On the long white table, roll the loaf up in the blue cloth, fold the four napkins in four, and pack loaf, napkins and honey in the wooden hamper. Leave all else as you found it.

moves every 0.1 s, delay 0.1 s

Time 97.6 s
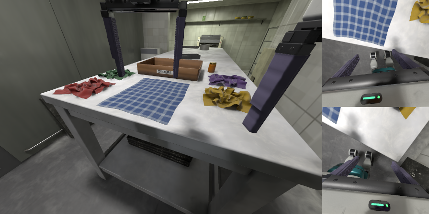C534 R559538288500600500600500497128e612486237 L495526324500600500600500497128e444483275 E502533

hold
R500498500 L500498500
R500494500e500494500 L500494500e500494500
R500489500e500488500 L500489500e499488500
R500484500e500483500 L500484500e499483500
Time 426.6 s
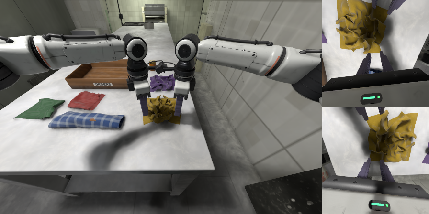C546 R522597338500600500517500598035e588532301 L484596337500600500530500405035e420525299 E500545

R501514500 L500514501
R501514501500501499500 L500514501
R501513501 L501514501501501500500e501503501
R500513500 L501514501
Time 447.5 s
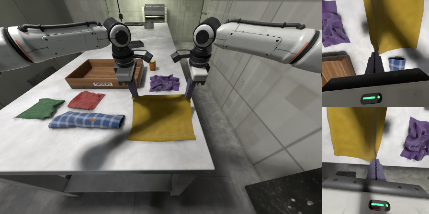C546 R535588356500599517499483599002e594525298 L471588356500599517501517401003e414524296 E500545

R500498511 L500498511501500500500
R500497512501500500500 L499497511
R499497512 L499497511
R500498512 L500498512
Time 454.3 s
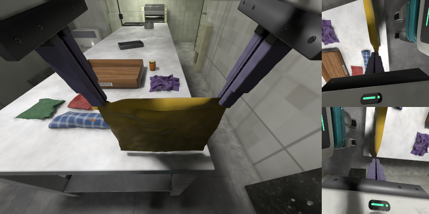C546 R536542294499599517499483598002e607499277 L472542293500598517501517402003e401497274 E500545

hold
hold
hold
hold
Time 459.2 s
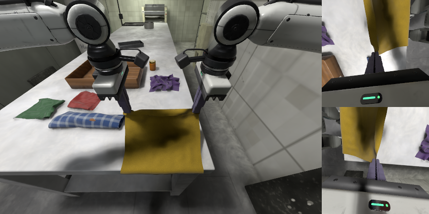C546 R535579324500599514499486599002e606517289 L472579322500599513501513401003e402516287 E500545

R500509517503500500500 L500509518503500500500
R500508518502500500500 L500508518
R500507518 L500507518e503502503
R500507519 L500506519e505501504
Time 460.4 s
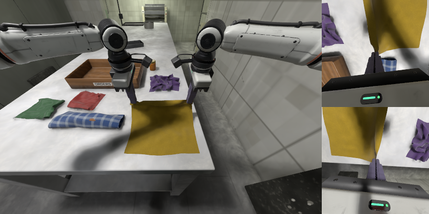C546 R535588346500599516499484599002e599523295 L472588344500599516501516401003e409522293 E500545

hold
hold
R500501494499500500500 L500501495499500499500
R501502488498500500500 L500502489
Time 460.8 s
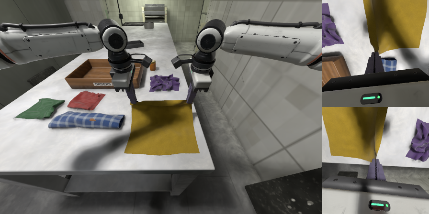C546 R535588345500599517499483599002e599523295 L472588344500599516501516401003e409522293 E500545

R501502486497500500500 L500503486498499500500
R501502486497500500500 L501502486497499500500
R501503487497500500500 L501503487497500500500
R501503487497500500500 L501503487497500500500
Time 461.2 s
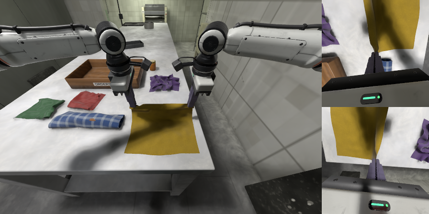C546 R535589339500599513498487599002e601523294 L472589339500599513502513401003e407522292 E500545

R500504486496500500500 L500504487497500500500
R500506486496500500500 L500506486496500500500
R500507487496500500500 L500507486496500500500
R500506487497500500500 L501507486496500500500e498499499
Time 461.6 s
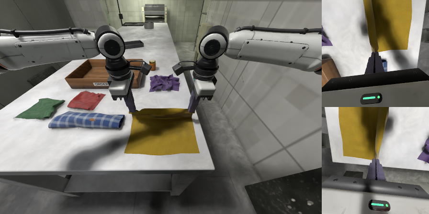C546 R535591333500600508498492600002e602524294 L472591333500600508502508400003e406523292 E500545

R500506486497500500500 L501506487496500500500
R500506486496500500500 L500506487497500500500
R500507487496500500500 L499507486497500500500
R500507487496500500500 L500507486496500500500
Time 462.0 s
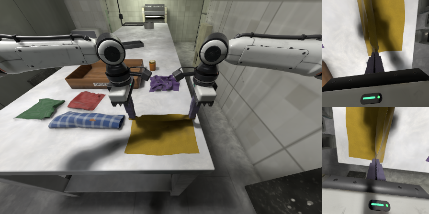C546 R536594327500600503499497600002e603526293 L472594327501600503502503400003e405524291 E500545

R500506486496500500500 L500506486496500500500
R500505486497500500500e503499498 L500505486497500500500
R500504486497500500500 L500505486497500500500
R500504486497500500500 L500505486496500500500
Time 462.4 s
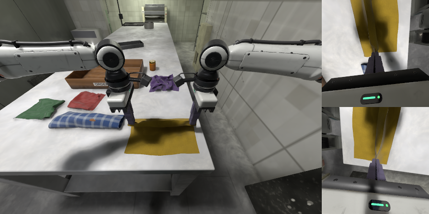C546 R536597321500600498498502600002e604527293 L472597320501600498502498400003e404525291 E500545

R500505486496500500500 L500505486496500500500
R500505486496500500500 L500505486497500500500
R500505486497500500500 L500504486497500500500
R500505486497500500500 L500504486496500500500
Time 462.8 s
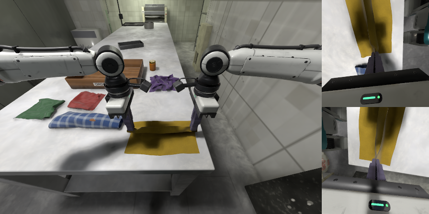C546 R536599315500600493499507600002e605528293 L472599314501600493502493400003e403527291 E500545

R500505486496500500500 L500505486496500500500
R500505486496500500500 L500505486497500500500
R500505486497500500500 L500505486497500500500e499499499
R500504486497500500500 L500505486496500500500
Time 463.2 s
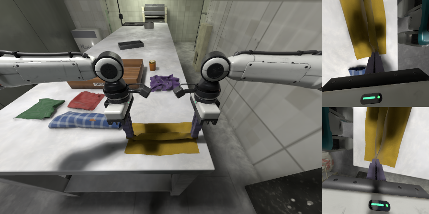C546 R536601309500599488499512599002e606529292 L473601308501599488502488401003e402528291 E500545

R500504486496500500500 L500505486496500500500
R500505487496500500500 L500505487497500500500
R500506490497500500500 L500506491497500500500
R500507493498500500500 L500507494497500500500
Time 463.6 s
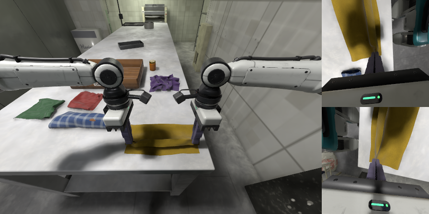C546 R536603303500598483499517598002e607531292 L473603302501599483502483401003e401529290 E500545

R500508496498500500500e498500501 L500507496498500500500
R500508497498500500500 L500507496498500500500
R500508499500500500500 L500509498500500500500
R500509500504500500500 L500510500504500500500
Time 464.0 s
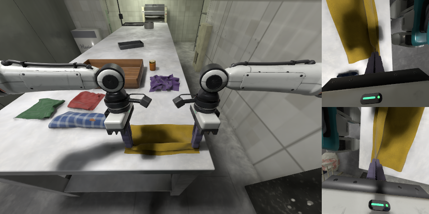C546 R536607301500598480499520598002e607532292 L473606300501598480502480402003e401531291 E500545

R500508502508500500500 L500508502508500500500
R500506504510500500500 L500505504510500500500
R500504505511500500500 L500503505511500500500
R500503504511500500500 L500503505511500500500
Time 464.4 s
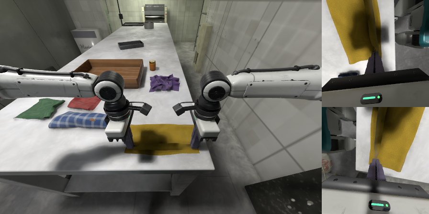C546 R536610303500600492499508600002e608532292 L473610302501600492502492400003e400531290 E500545

R500501502507500500500 L500502503507500500500
hold
hold
hold
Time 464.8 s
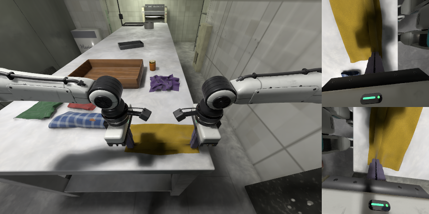C546 R536610303500600501499499600002e609531291 L473610303501600501502501400003e399530289 E500545

hold
L500501500
hold
hold
L500501500
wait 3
R500501501
R500502501
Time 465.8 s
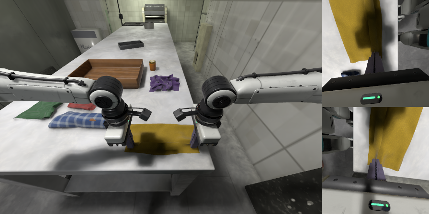C546 R536610303500600500499500600002e609531291 L473610303501600500502500400003e399530289 E500545

R500502500
R500501499500500500507 L500501500500500500507
R500500498 L500501498
R500500498500500500511 L499501497500500500511
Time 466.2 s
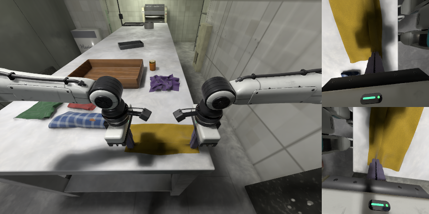C546 R536611303500600500499500600002e609532291 L473611303501600500502500400003e399530289 E500545

R500500497 L499501497
R500500497500500500517 L500501497500500500517
R500500497 L501500497
R500500498500500500505 L500499497500500500505
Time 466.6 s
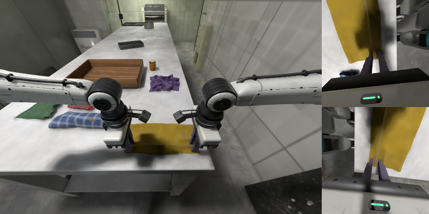C546 R536611302500600500498500600019e609532291 L473611301501600500502500400020e399531289 E500545

R500500498 L500499497
R500500497500500500506 L500500498500500500506
R500501497 L500501498
R500502497500500500506 L500502497500500500506
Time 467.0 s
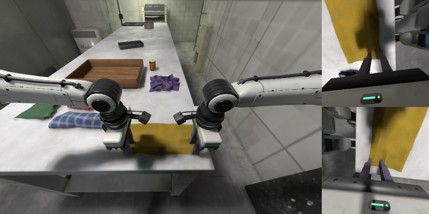C546 R536611301500600500499500600030e609532291 L473611300501600500502500400031e399530289 E500545

R500502497 L500502497
R500502497 L500501498
hold
hold
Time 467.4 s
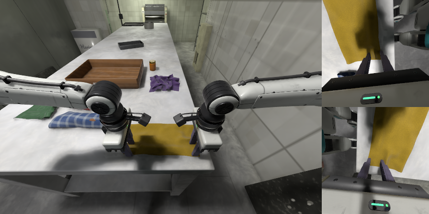C546 R536611300500600501499499600036e610532291 L473611299501600501502501400037e399531289 E500545

hold
R500493499 L500491500
R500483499 L500482500
R500478500 L500478499
R501480500 L500479500
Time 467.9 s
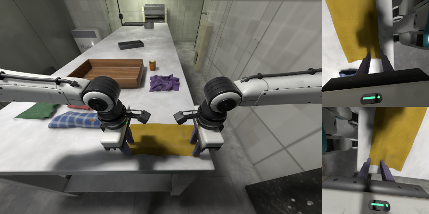C546 R536608299500600500498500600036e610530290 L473607299501600500502500400037e398529288 E500545

R500488501 L500488500
R500496500 L500496500
L500500500
hold
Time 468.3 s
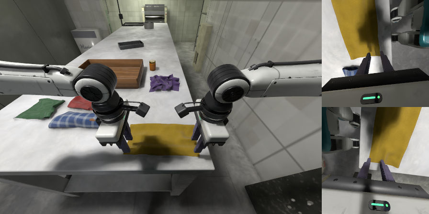C546 R536602300500600500499500600036e610528289 L473602299501600501502501400037e398526288 E500545

R501500501 L501500500500499500503
R505497506501500500500 L504498502500493500500
R510493511502500500500 L508496505500487500506
R512491513502500500500 L510495506500484500500
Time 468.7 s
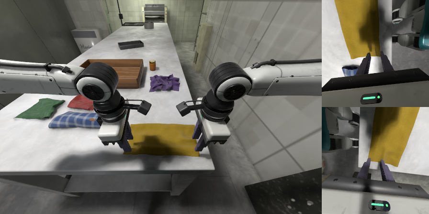C546 R537601301500600501498499600036e611528289 L474601299501600501509500400042e399526288 E500545

R512492513502500500500 L510495506500484500504
R511492513502500500500 L510496506500484500500e512492505
R511491513503500500500 L510496506499484500503
R512491513 L510495505499484500500
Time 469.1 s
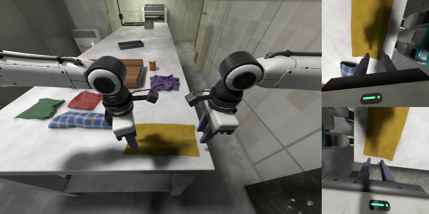C546 R542597307500600504499496600036e615527285 L478599302500600500533500406050e404524291 E500545

R512492514502500499500 L510495505500484500503
R511492514503501499500 L510496505500484500500
R510492515503501500500e505496494 L510497506500484500503
R508493517502500500500e503495496 L511499506500484500500
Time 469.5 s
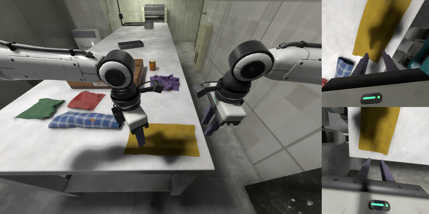C546 R547593313500600508499492600036e618526283 L483597304500600500556500417056e408522293 E500545

R506493520502500500500 L512502505500484500503
R505494521503500500500 L512504505500484500500
R505494522503500500500 L512504506500484500503
R505494521503500500500 L512503505500484500500
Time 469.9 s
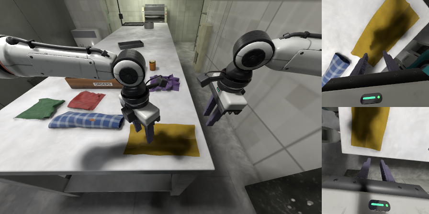C546 R550590322500599512499488599036e618525282 L488598307500600499574500433062e414521295 E500545

R505494521 L512503505500484500503
R505494521503500500500 L512504505501484500500e512495503
R505494522503500500500 L512504505501484500503
R505494522503500500500 L512503505500484500500
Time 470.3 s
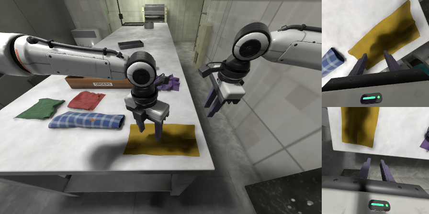C546 R552588332500599515499485599036e617525283 L493600309500600500589500454068e419520297 E500545

R505494521503500500500 L512503505500484499504
R505494521503500500500 L512503506500484499500
R505494522503500499500 L512504505500484500500
R504494524503500499500e493495505 L513508505500484500500
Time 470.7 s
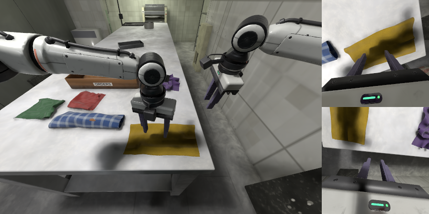C546 R554585341500598519499481598036e616525284 L498601312500600500597500477072e425520299 E500545

R503495527504500500500e493496505 L513513505500485500500
R502495530504500500500e491499507 L510520503500487500500
R500497530504500500500e489500509 L507523502501491499500
R499498520 L503516502501495499500
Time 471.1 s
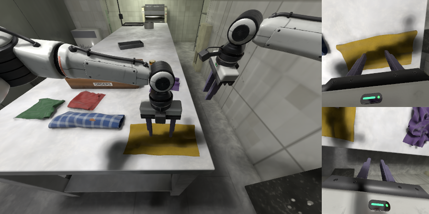C546 R555583353500597524499476597036e612524287 L503608313500600499600500498072e431523301 E500545

R500500507502500500500
hold
hold
hold
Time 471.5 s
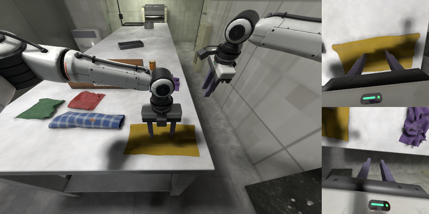C546 R555583357500597526499474597036e610524288 L504611314500600500600500501072e432525302 E500545

hold
hold
L501499500
hold
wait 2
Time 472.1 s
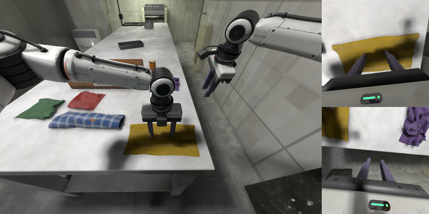C546 R555583357500597526499474597036e610524288 L504610314500600500600500501072e432525302 E500545

L500502500
L500504500
L500506500
L500507500
R500500500 L499507500
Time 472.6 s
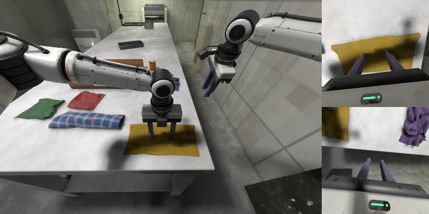C546 R555583357500597526499474597036e610524288 L504611314500600500600500501072e432525302 E500545

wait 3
L500506500
hold
L499506500499500500496
hold
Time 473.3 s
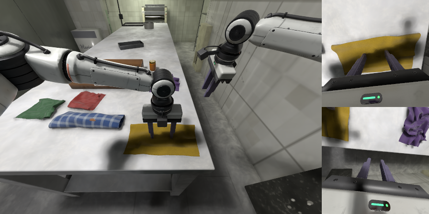C545 R555583357500597526499474597036e610524289 L504611314500600500600500501072e432525302 E500545

L500506500500500500496
hold
hold
L499506500
L499506500500500500494
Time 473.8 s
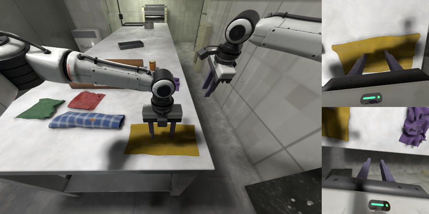C545 R555583357500597526499474597036e610524289 L504611314500600500600500501068e432525302 E500545

L499507500
hold
hold
L499507499499501500495
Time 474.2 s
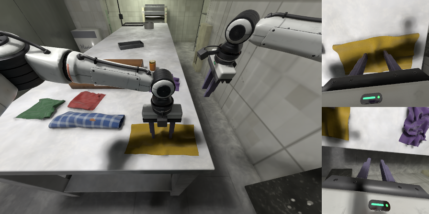C545 R555583357500597526499474597036e610524289 L504611314500600500600500501062e432525302 E500545

hold
hold
hold
L499507499500500500494
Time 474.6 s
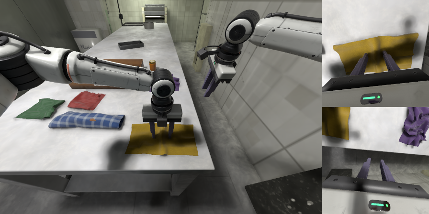C545 R555583357500597526499474597036e610524289 L504611314500600500600500501058e432525302 E500545

hold
hold
hold
L499507499499500500495
hold
